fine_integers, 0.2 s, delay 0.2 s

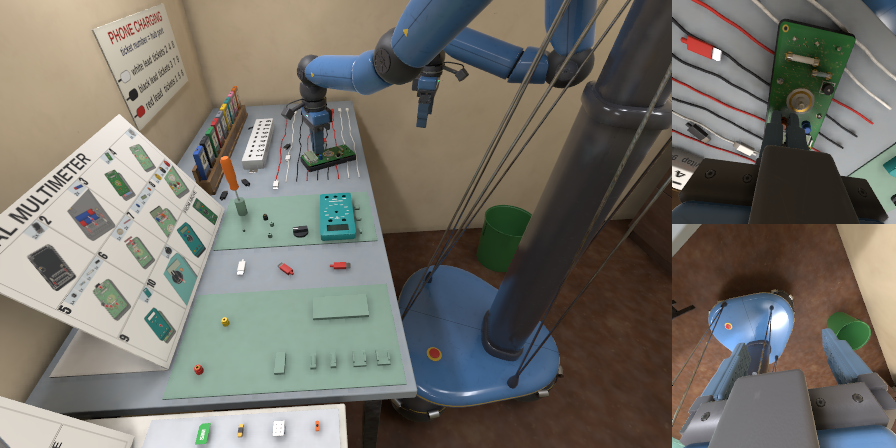R 265 -250 99, 0 0 -100, 0 -100 0, 94. L 550 -73 38, 0 0 -100, -72 70 0, 9. Base. Camera 153 751 509, 30 -70 -65, -93 -36 -4
26537,-24987,9886,31368,-25,5,9367,55023,-7312,3791,-12228,28907,1,895,0,0,0

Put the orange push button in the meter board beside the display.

26540,-24997,9867,31367,-25,1,9367,54939,-7323,3661,-12237,28922,30,1295,-2,-7,-1
